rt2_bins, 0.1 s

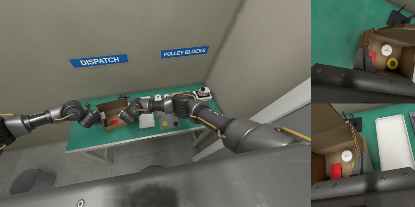R 567 107 115, 66 10 -74, 13 -99 -1, 2. L 537 295 125, 52 9 -85, 19 -98 1, 2. Base. Head -9 54. Camera 123 -12 783, 58 -9 -81, -15 -99 0

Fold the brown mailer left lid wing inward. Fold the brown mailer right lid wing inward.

0 126 127 124 129 116 130 246 126 128 124 132 116 126 246 128 128 128 128 128
